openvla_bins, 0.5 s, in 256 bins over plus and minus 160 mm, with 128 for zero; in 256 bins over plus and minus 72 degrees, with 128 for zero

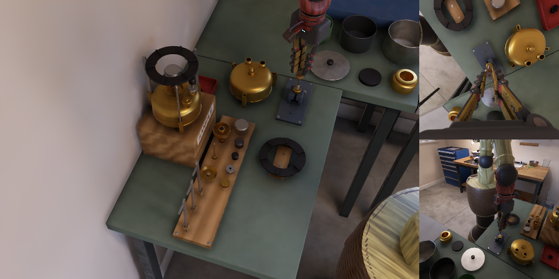R 257 -203 1366, 2 58 82, -70 -57 42, 15. Camera 1162, -2 -57 -82

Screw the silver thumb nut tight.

128 127 127 128 128 128 97
